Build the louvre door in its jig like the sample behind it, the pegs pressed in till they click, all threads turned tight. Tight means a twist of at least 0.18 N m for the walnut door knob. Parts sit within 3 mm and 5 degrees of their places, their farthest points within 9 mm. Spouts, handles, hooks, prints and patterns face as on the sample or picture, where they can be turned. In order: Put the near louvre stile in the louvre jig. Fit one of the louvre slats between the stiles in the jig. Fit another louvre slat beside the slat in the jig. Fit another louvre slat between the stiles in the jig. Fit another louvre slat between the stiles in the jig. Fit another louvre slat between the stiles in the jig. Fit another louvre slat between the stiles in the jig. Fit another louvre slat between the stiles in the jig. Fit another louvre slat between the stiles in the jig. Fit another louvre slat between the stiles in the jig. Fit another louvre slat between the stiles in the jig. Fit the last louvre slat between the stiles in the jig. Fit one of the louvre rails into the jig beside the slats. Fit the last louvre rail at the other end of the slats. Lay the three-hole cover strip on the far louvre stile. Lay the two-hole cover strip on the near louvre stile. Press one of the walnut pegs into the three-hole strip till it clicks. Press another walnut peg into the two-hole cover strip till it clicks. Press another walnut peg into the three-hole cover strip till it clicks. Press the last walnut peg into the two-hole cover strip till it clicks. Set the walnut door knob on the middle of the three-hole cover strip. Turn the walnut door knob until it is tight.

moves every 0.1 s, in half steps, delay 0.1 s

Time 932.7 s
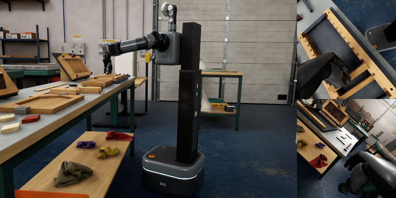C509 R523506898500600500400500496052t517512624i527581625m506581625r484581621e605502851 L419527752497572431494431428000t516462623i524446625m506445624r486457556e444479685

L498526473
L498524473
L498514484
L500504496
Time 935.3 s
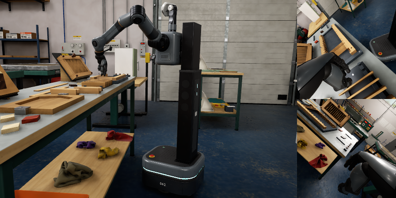C509 R523506898500600500400500496052t517512624i527581625m506581625r484581621e605502851 L419522697498597475494475404014t517469623i525438625m506438625r487460567e483428649

L501538483
R500500500 L500538496
L500532500
L502524501
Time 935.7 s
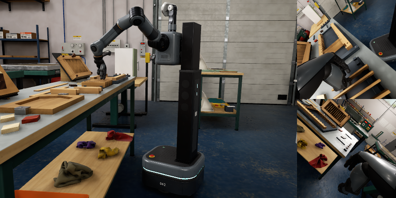C509 R523506898500600500400500496052t517512624i527581625m506581625r484581621e605502851 L419530693499597478493478403014t517469623i525438625m506438625r487460567e482430648

hold
hold
hold
L499500502t500498500i500503500m500503500
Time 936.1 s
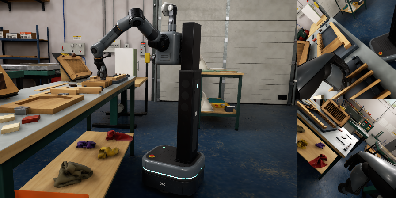C509 R523506898500600500400500496052t517512624i527581625m506581625r484581621e605502851 L419533693499597478493477403014t517469623i525438625m506438625r487460567e481432648

Lt500496500i500505500m500505500
Li500505500m500505500
Lt500496500i499506500m500505500
Lt500496500i499506500m500505500
